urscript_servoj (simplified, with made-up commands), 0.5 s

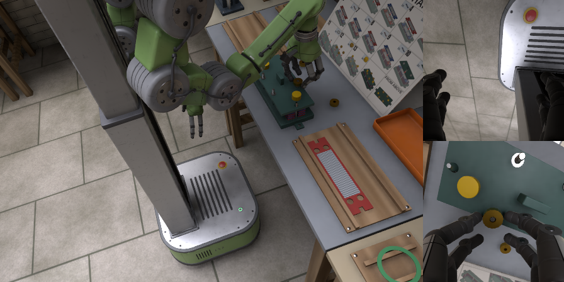R joints -18 -29 69 73 118 150 22, 412 -89 887, 0 0 -100, -41 91 0, 30, tips 18 -23 147, 18 23 147, -18 23 147, -18 -23 147. L joints -17 -37 9 75 17 -73 129, 66 215 525, -24 12 -96, -2 -99 -12, 126, tips 18 74 147, 18 -74 147, -18 -74 147, -18 74 147. Torso joints 717. Base. Camera 21 -769 1601, 7 62 -78, 94 -30 -15
right: servoj([-0.3170, -0.5051, 1.2081, 1.2742, 2.0648, 2.6145, 0.3866])
right: rq_move(193)
right: set_thumb([0.018, -0.023, 0.147])
right: set_index([0.018, 0.023, 0.147])
right: set_middle([-0.018, 0.023, 0.147])
right: set_ring([-0.018, -0.023, 0.147])
left: servoj([-0.2907, -0.6424, 0.1520, 1.3046, 0.3014, -1.2811, 2.2508])
left: rq_move(0)
left: set_thumb([0.018, 0.074, 0.147])
left: set_index([0.018, -0.074, 0.147])
left: set_middle([-0.018, -0.074, 0.147])
left: set_ring([-0.018, 0.074, 0.147])
set_torso([0.717])
set_base([0.000, 0.000, 0.0000])

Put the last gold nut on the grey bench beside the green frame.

right: servoj([-0.3171, -0.5060, 1.2089, 1.2743, 2.0649, 2.6141, 0.3850])
right: rq_move(211)
right: set_thumb([0.018, -0.020, 0.146])
right: set_index([0.018, 0.020, 0.147])
right: set_middle([-0.018, 0.013, 0.147])
right: set_ring([-0.018, -0.015, 0.147])
left: servoj([-0.2895, -0.6422, 0.1519, 1.3045, 0.3010, -1.2809, 2.2497])
